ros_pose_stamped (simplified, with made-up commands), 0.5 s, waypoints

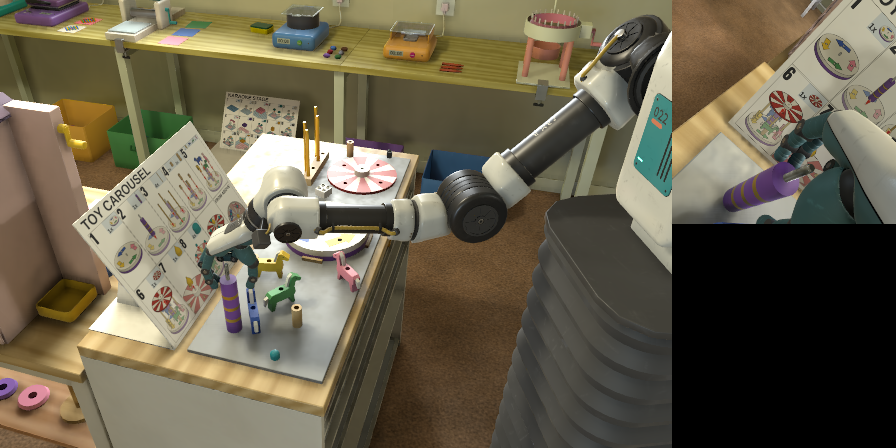R 659 -223 931, 0 0 -100, 97 -23 0, 50, tips 15 14 124, 24 79 125, 6 80 125, -10 40 67, -22 39 59. Base. Camera 560 622 1652, -9 -81 -58, -99 11 0
pose: {position: {x: 0.6594, y: -0.2234, z: 0.9308}, orientation: {x: 0.783, y: 0.622, z: 0.000, w: 0.001}}
gripper: {position: 0.0499}
thumb: {thumb_x: 0.0148, thumb_y: 0.0144, thumb_z: 0.1240}
index: {index_x: 0.0236, index_y: 0.0791, index_z: 0.1251}
middle: {middle_x: 0.0063, middle_y: 0.0796, middle_z: 0.1248}
ring: {ring_x: -0.0097, ring_y: 0.0403, ring_z: 0.0666}
little: {little_x: -0.0216, little_y: 0.0391, little_z: 0.0593}
base: {forward: 0.0000, left: 0.0000, turn_left: 0.000}

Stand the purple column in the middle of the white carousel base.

pose: {position: {x: 0.6597, y: -0.2237, z: 0.9195}, orientation: {x: 0.783, y: 0.622, z: 0.001, w: 0.001}}
gripper: {position: 0.0414}
thumb: {thumb_x: 0.0148, thumb_y: 0.0194, thumb_z: 0.1240}
index: {index_x: 0.0236, index_y: 0.0741, index_z: 0.1251}
middle: {middle_x: 0.0063, middle_y: 0.0756, middle_z: 0.1248}
ring: {ring_x: -0.0097, ring_y: 0.0404, ring_z: 0.0667}
little: {little_x: -0.0215, little_y: 0.0391, little_z: 0.0592}
base: {forward: 0.0001, left: -0.0003, turn_left: 0.000}
